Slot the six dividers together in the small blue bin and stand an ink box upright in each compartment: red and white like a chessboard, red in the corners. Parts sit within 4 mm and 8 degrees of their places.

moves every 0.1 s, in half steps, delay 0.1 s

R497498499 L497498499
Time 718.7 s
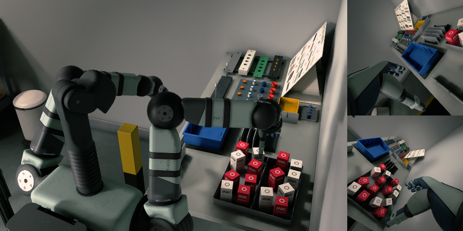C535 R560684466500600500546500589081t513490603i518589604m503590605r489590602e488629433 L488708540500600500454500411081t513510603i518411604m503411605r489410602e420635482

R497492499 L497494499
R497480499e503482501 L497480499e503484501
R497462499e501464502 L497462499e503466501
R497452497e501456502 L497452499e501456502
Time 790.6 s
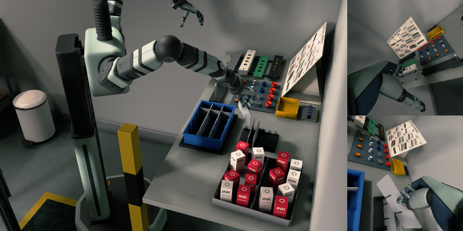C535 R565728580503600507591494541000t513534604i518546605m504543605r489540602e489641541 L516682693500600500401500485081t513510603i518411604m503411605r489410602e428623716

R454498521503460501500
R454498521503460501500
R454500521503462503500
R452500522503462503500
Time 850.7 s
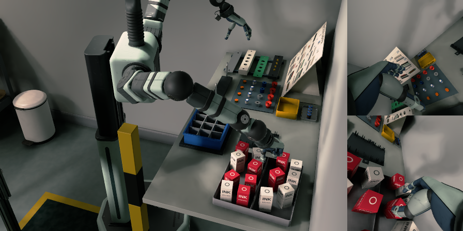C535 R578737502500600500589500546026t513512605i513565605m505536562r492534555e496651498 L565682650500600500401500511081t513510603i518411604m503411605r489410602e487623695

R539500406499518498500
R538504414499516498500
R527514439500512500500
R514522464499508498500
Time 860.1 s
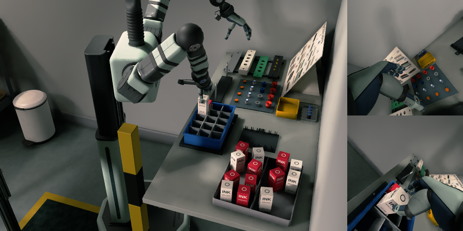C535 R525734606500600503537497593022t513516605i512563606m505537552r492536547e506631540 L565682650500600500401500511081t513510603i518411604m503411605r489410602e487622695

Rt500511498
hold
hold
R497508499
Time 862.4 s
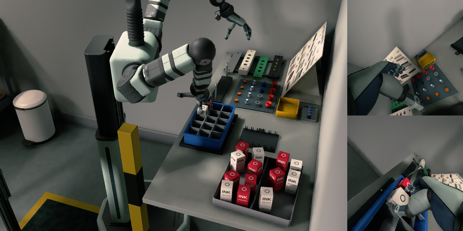C535 R525748606502600507537493593023t512515605i512564606m505537552r492536547e516643539 L565682650500600500401500511081t513510603i518411604m503411605r489410602e487622695

Rt500499500i500501500
Rt500499500i500501500
Rt500498500i500502500
R497500499i500502500
Ri500502500
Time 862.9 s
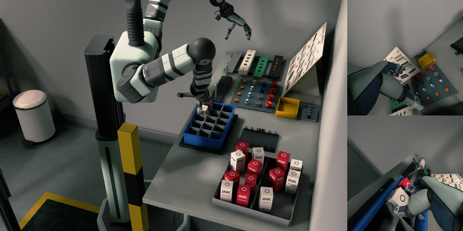C535 R525748606502600507537493593026t512513605i512566606m505537552r492536547e516643539 L565682650500600500401500511081t513510603i518411604m503411605r489410602e487622695

Ri500502500
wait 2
R498494501i500502500
R497474499
R500454494500502500500i500502499
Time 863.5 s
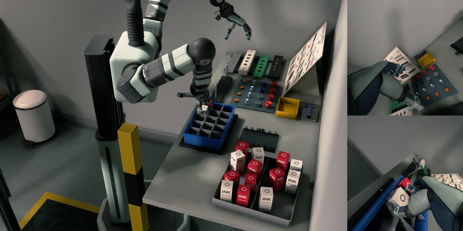C535 R525747606502600507537493593028t512512605i512567606m505537552r492536547e516643539 L565682650500600500401500511081t513510603i518411604m503411605r489410602e487622695

R507448477500506500500i500500499m500500501r500500501
R515456455500514500500i500499500m500499505r500499504
R527474428498522501500t500501500i500498500m500498506
R540492407498528501500m500499506r500499504
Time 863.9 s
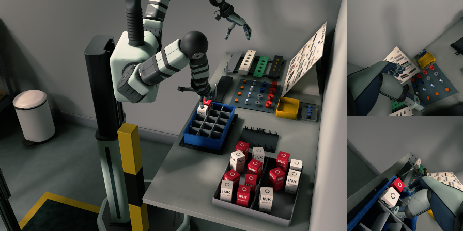C535 R526739603502600507540493591028t512512605i512568605m505537553r492536547e509635534 L565682650500600500401500511081t513510603i518411604m503411605r489410602e487622695

R543498398498530501500t501501500m500500505r500499504
R541498399498530501500m500501504r500499504
R539498399498530501500r500499504
R540498401498532501500
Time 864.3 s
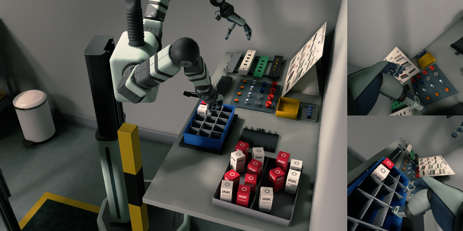C535 R535737580502600505560494579026t512512605i512566605m505536561r492534553e500634519 L566682650499600500401499511081t513510603i518411604m503411605r489410602e487623695

R540498401498532501500
R541500399498530501500e463512451
R539500399498530501500e465514457
R538498397498532501500
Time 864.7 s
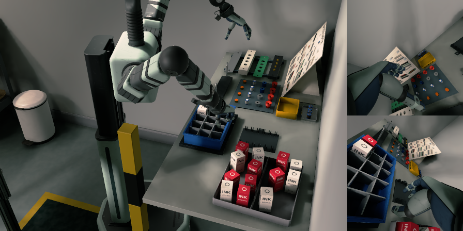C535 R544737558503600504577496564026t513513605i512566605m505537562r492534556e492636507 L565682650500600500401500511081t513510603i518411604m503411605r489410602e487623695

R537496398498532501500
R535498399498530501500
R533498401498530501500
R535498399498532501500
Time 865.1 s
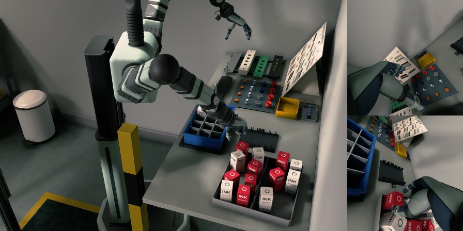C535 R552737536502600503590497544026t513513605i512566605m505537562r492534556e485638500 L565682650500600500401500511081t513510603i518411604m503411605r489410602e487623695

R535498399498532501500
R533498399498530501500
R530498398499530503500
R530498398498532501500e504520486
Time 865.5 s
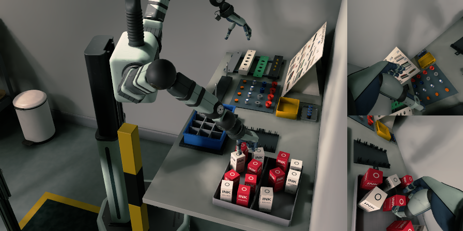C535 R558737516502600501597498525026t513513605i512566605m505537562r492534556e483641497 L565682650500600500401500511081t513510603i518411604m503411605r489410602e487623695

R530498398498532501500
R528498398500530500500
R529500400500530500500
R526504412498528501500
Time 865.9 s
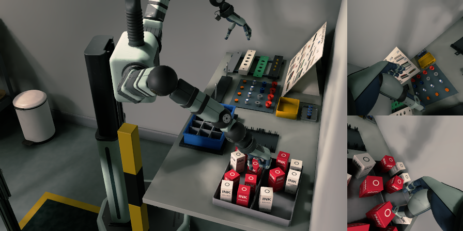C535 R565737491501600501600499500026t513513605i512566605m505537562r492534556e484645495 L565682650500600500401500511081t513510603i518411604m503411605r489410602e487622695

R518516438498520501500
R508522466500510500500
R502514487
hold
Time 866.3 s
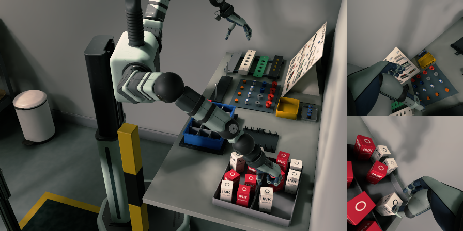C535 R569740476500600501599500485026t513513605i512566605m505537562r492534556e489650494 L566682650500600500401500511081t513510603i518411604m503411605r489410602e487623695

hold
hold
hold
hold
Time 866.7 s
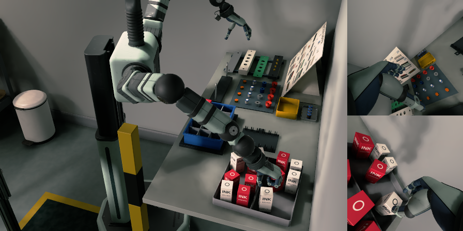C535 R570741476500600500599500484026t513513605i512566605m505537562r492534556e489651494 L565682650500600500401500511081t513510603i518411604m503411605r489410602e487622695

R499498504
hold
hold
R497500503t500499500
R493514498500502500500t500497500i500503500
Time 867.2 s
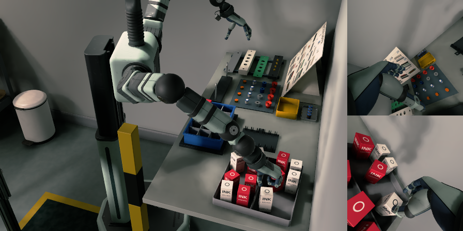C535 R570741476500600500599500484026t513513605i512566605m505537562r492534556e489651494 L565682650500600500401500511081t513510603i518411604m503411605r489410602e487622695

R492528494
R494534496
R497534499
R498520501
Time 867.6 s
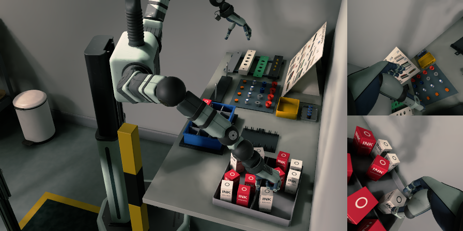C535 R569746475500600500599500484030t513510605i512569605m505537562r492534556e490654493 L565682650500600500401500511081t513510603i518411604m503411605r489410602e487622695

hold
hold
hold
hold
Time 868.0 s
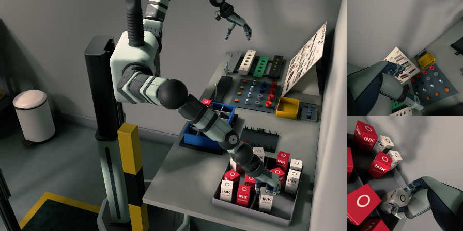C535 R569749475500600500599500484030t513510605i512569605m505537562r492534556e491655493 L565682650500600500401500511081t513510603i518411604m503411605r489410602e487622695

hold
Rt500504500i500496500
Rt500505500i500495500
Rt500505500i500495500
Rt500505500i500495500
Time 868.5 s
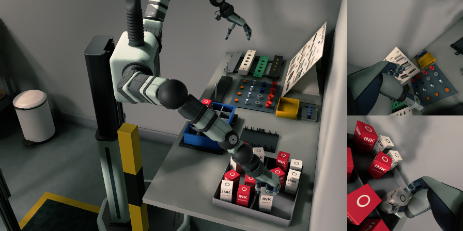C535 R569749475500600500599500484025t513513605i512565605m505537562r492534556e491655493 L565682650500600500401500511081t513510603i518411604m503411605r489410602e487623695

Rt500507499i501493499
Rt502523494i503477494m500500498r500500498
Rt504537486i506465486m500500497
Rt504537485i506464485r500500497
Rt503535487i505465487m500500497
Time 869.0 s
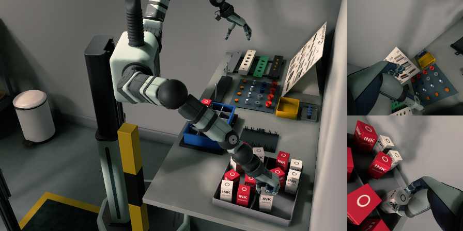C535 R569749475500600500599500484020t513517604i512563605m505537560r492534554e491655493 L565682650500600500401500511081t513510603i518411604m503411605r489410602e487623695

Rt502530490i505469490m500500497r500500498
Rt501524493i504475493r500500498
Rt502518496i499481495m500500497r500500498
Rt505513497i495485496r500500498
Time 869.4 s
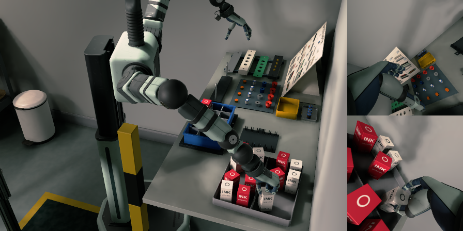C535 R569748475500600500599500484020t510517604i518563606m505537557r492534552e491655493 L565682650500600500401500511081t513510603i518411604m503411605r489410602e487622695

Rt506510498i498489498m500500498r500500498
R496486501t504508499i500492499m500500498r500500498
R497464503t502507499i500494499m500501499r500501498
R499434503t500512498i501489498
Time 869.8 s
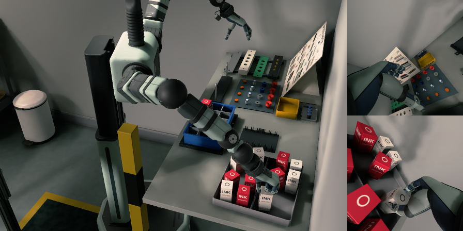C535 R569747475500600500599500484022t515515605i513563605m505537554r492534549e491655493 L565682650500600500401499511081t513510603i518411604m503411605r489410602e487623695

R499410503t500516497i501486497m500501499
R496396508t500518496i502483496r500501499
R495392512498498501500t500518496i502482496e469452516
R490412535498490501500i502483496e471458516
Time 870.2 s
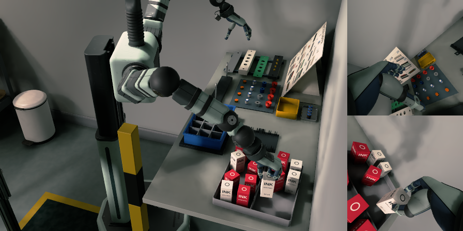C535 R569728476500600500599500484022t514516605i512563605m505538553r492535548e485645495 L565682650500600500401500511081t513510603i518411604m503411605r489410602e487622695

R483448571500480500500t500517496
R478478595500474500500
R475494605501470502500t500516497i502484497
R475498607500470500500t500515497i502485497
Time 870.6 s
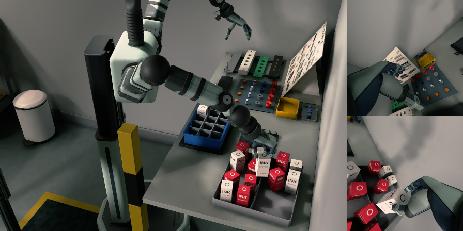C535 R566719491500600500600500499022t514516605i512563605m505538553r492536547e479637498 L565682650500600500401500511081t513510603i518411604m503411605r489410602e487623695

R476498609500470500500
R476498609500470500500t500514497i502486497
R475500607500470500500
R474500607500470500500t500513497
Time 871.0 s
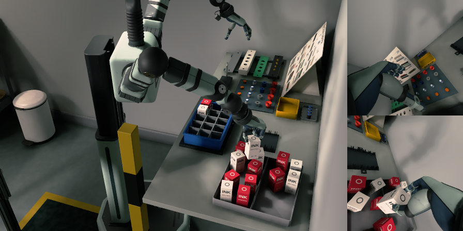C535 R562719512500600500598500518022t514516605i512563605m505538553r492536547e477632502 L565682650500600500401500511081t513510603i518411604m503411605r489410602e487623695

R474500607501470502500
R475500607501470502500t500514497e519492519
R475500605500470500500t500517497i502484497e522494522
R475500605502470499500t500518496i502482496
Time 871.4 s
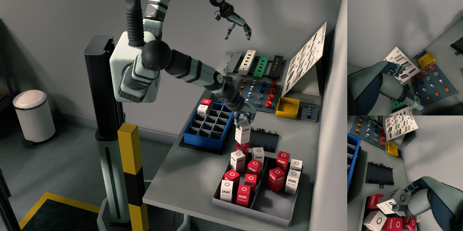C535 R557719538500600500591501542022t513515604i512563605m505538553r492536547e480629506 L565682650500600500401500511081t513510603i518411604m503411605r489410602e487623695

R475500605500470500500t501519496i503482496
R475500605500470500500t501517496
R475500605500470500500t501516497i503484496
R475500607503470501500t501515497
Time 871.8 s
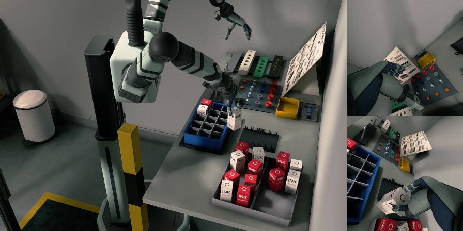C535 R553719557500600499580500559022t513516604i513563605m505538553r492536547e485627514 L565682650500600500401500511081t513510603i518411604m503411605r489410602e487623695

R475500607503470501500
R475500605500470500500t501517496i501484496
R475500605500470500500t501519496i501482496
R475498605502470499500i502481495
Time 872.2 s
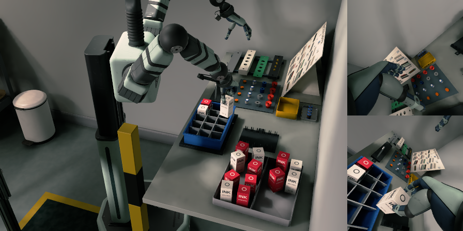C535 R548719581499600500565501576022t513515604i513562605m505538553r492536547e493625526 L565682650500600500401500511081t513510603i518411604m503411605r489410602e487623695

R475500605502470499500
R474504603500470500500t501518496i502482496
R477512598500470500500
R481528573502478499500
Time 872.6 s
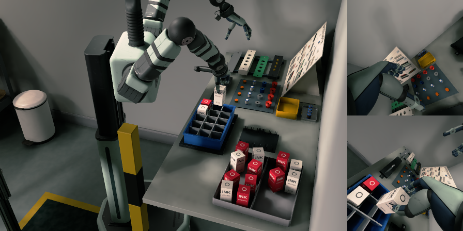C535 R543720606500600499544501590022t513515604i512562605m505538553r492536547e500625540 L565682650500600500401500511081t513510603i518411604m503411605r489410602e487623695

R489544537502490499500t501517496i502484496
R496544508t501516497i503485497
R499530496t501515497
R497514497t501514497i502486497
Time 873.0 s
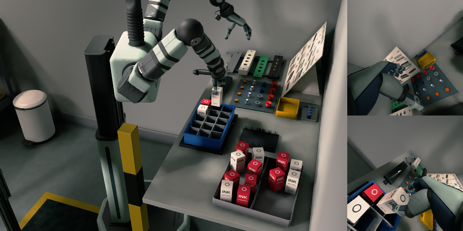C535 R542729614500600500537500593022t513515604i512563605m505538553r492536547e507630548 L566682650500600500401500511081t513510603i518411604m503411605r489410602e487623695

Rt501515497
Rt501516497i501484496
R497498499
hold
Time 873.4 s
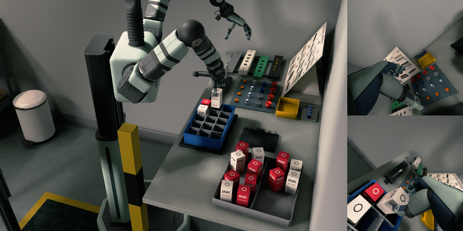C535 R541730614500600500537500593022t513515604i512562605m505538553r492536547e508631549 L565682650500600500401500511081t513510603i518411604m503411605r489410602e487623695

R499498496
Rt501516497i503485497
R498498494
R498498492
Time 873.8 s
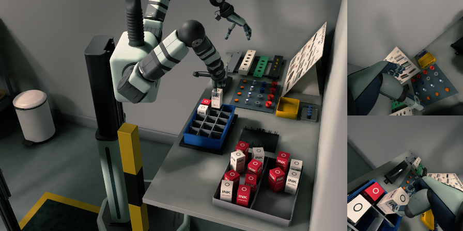C535 R541730614500600500537500593022t513515604i512562605m505538553r492536547e508631548 L565682650500600500401500511081t513510603i518411604m503411605r489410602e487623695

hold
Rt501517496i501484496
hold
hold
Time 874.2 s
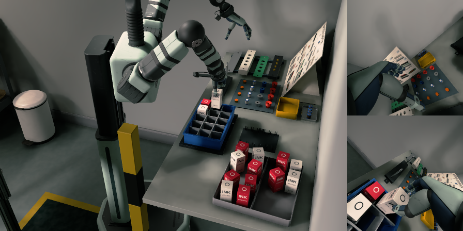C535 R541730613500600500537500593022t513515604i513562605m505538553r492536547e508631548 L565682650500600500401500511081t513510603i518411604m503411605r489410602e487623695

R497502499502500499500
R497506499503502497500
R497508497503504497500
R497508497
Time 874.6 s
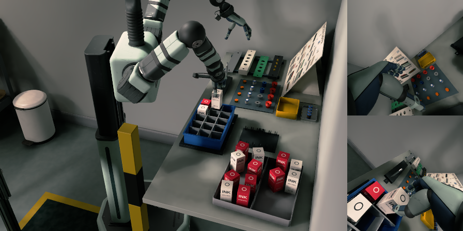C535 R542731613501600501538499593022t513515604i512562605m505538553r492536547e508632548 L565682650500600500401500511081t513510603i518411604m503411605r489410602e487623695

R497510497502502499500
R497510499502500499500
R497510499t501516497
hold
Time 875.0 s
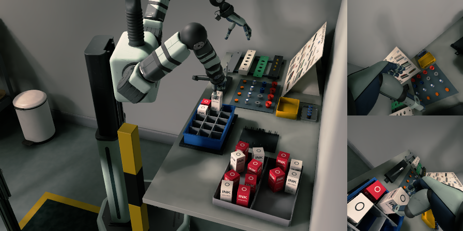C535 R541734613501600502539497592022t513515604i512562605m505538553r492536547e510633547 L565682650500600500401500511081t513510603i518411604m503411605r489410602e487623695

hold
hold
hold
hold
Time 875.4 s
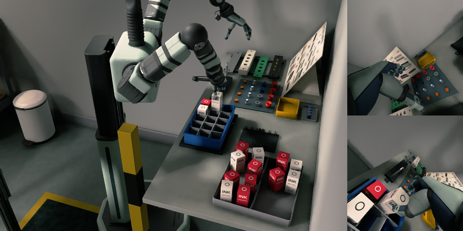C535 R541734613502600502539497592022t513515604i512562605m505538553r492536547e510634548 L565682650500600500401500511081t513510603i518411604m503411605r489410602e487623695

R496498499
hold
hold
hold
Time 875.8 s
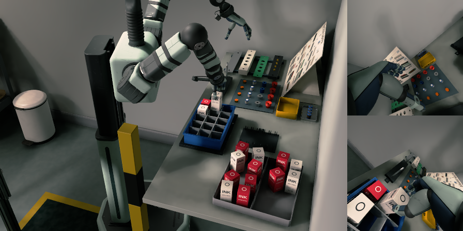C535 R541734613501600502539497592022t513515604i512562605m505538553r492536547e510634548 L565682650500600500401500511081t513510603i518411604m503411605r489410602e487623695

R498516501e515516500
R498532501
R498542501
R499542498
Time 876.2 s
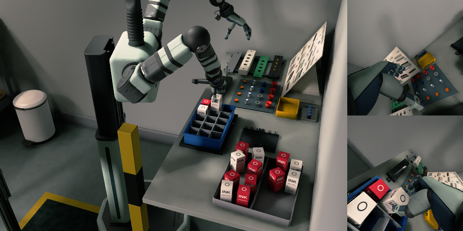C535 R541739613501600502539497592022t513515604i512562605m505538553r492536547e513637548 L565682650500600500401500511081t513510603i518411604m503411605r489410602e487623695

R499532498
R497524499
R497518499
R496516499
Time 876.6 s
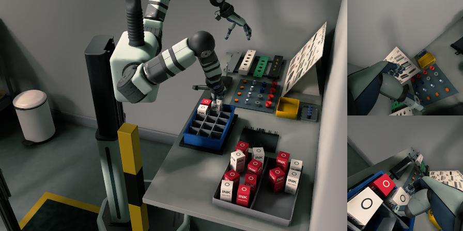C535 R541746613502600502539498592022t513515604i512562605m505538553r492536547e517642550 L565682650500600500401500511081t513510603i518411604m503411605r489410602e487623695

R497508499
hold
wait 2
Rt500508499i501492499
R497500499t501500500i500499500
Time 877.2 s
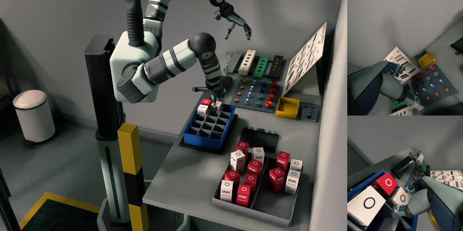C535 R541748613502600502539498592022t513515604i512562605m505538553r492536547e518644550 L565682650500600500401500511081t513510603i518411604m503411605r489410602e487623695

Rt500499500i500501500
hold
Rt500499500i500501500
Rt500499500i500501500
Rt500498500i500502500
Ri500501500
R497486499t500499500
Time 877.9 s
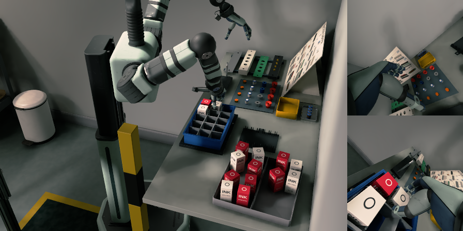C535 R541748613502600502539497592026t513513605i512565605m505538553r492536547e518644550 L565682650500600500401500511081t513510603i518411604m503411605r489410602e487623695

R497466499m500499504r500499504
R503452491t500501500i501500500m500498506
R510448478m500498506r500499505
R523458455m500500505r500499504
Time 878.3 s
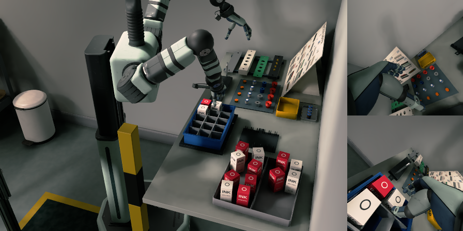C535 R542742613502600502539497592027t513512605i512566605m505537556r492535550e515640549 L565682650500600500401500511081t513510603i518411604m503411605r489410602e487623695

R539478431498502501500m500501504r500499504
R549492417
R552498412501502502500m500500502
R553498409501504502500
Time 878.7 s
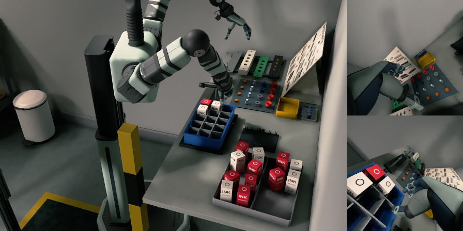C535 R549737600501600501540498592026t513512605i513566605m505537562r492534555e511637539 L565682650500600500401500511081t513510603i518411604m503411605r489410602e487623695

R551498410
R549498411
R551498410499502498500
R553498411498504501500
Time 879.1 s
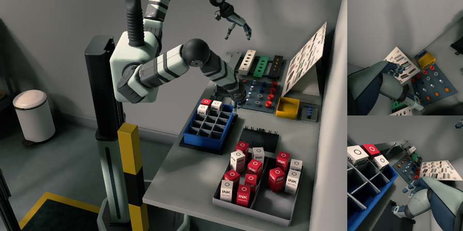C535 R559737583501600502541498591026t513512605i513566605m505536562r492534555e510640527 L565682650500600500401500511081t513510603i518411604m503411605r489410602e487623695

R553500411498504501500
R552500412
R552498412500502500500
R552498412500504500500
